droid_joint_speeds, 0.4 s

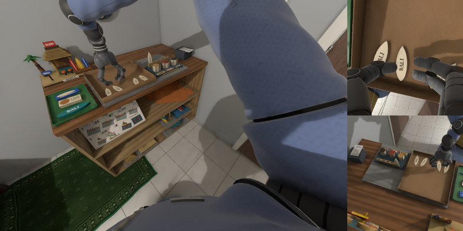R joints 122 -5 -121 75 -65 38 -142, 830 187 64, 1 0 -100, 67 -74 1, 31, tips 0 -27 159, 15 26 161, -15 26 160. Torso joints 463. Base. Camera 134 -19 456, 65 -15 -74, -23 -97 0

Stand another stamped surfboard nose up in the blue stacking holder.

[-0.01, -0.01, 0.01, 0.01, 0.00, -0.01, 0.02, 0.80, 0.000, 0.000, 0.000, 0.000, 0.000, 0.000, 0.000, 0.000, 0.000, 0.000, 0.000, 0.000, 0.002]
